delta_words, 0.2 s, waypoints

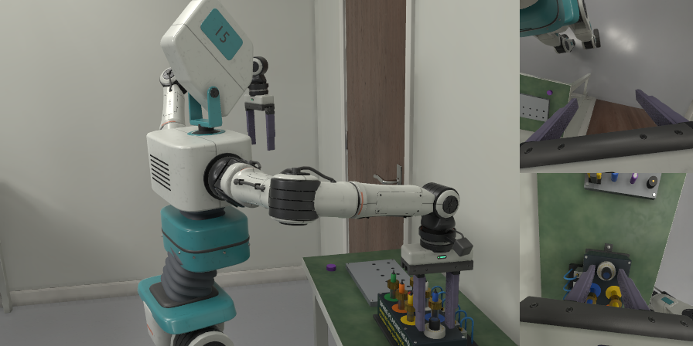R 327 558 958, 0 100 0, -100 0 -8, 50. L -12 309 1732, 0 100 0, -46 0 89, 128. Base. Camera 652, -1 23 97, 100 5 0

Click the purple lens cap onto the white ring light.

R up 25 away 1 tipaway 0 close 10 L right 0 B500500500
